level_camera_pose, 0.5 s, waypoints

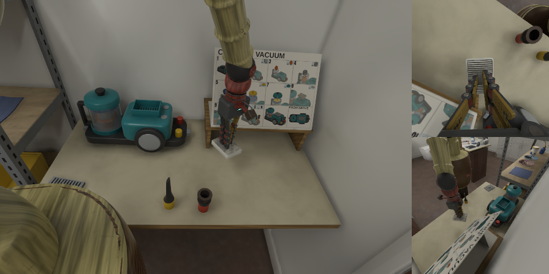R 120 543 617, 1 100 0, -82 1 -57, 11. Camera 703, 5 65 76, 100 -8 0
R530636404501600500418501443011

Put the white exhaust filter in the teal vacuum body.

R484620419499600500458500409000
